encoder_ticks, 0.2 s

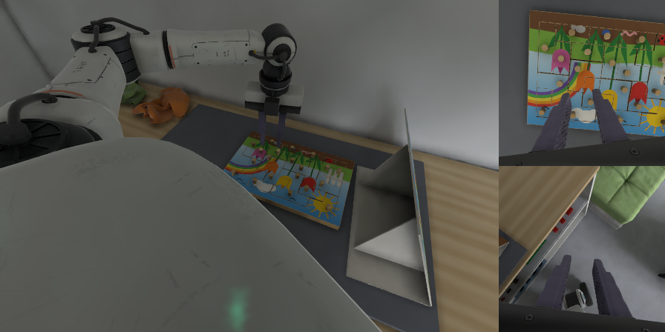R joints 102 63 -74 132 -82 108 98, 361 -271 304, 22 -12 -97, -49 -87 0, 34. L joints 78 74 -81 99 -98 87 69, 450 439 142, 6 5 -100, 69 -73 0, 34. Torso joints 381. Base. Head 55 47. Camera 116 65 570, 39 56 -73, 82 -57 0
3213,2764,1209,3548,1119,3282,3164,34,2940,2889,1131,3176,937,3036,2829,34,381,0,0,2048,2674,2582

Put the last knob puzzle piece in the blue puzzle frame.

3213,2764,1210,3549,1119,3282,3164,34,2955,2945,1155,3284,980,3085,2879,34,381,0,0,2048,2674,2582
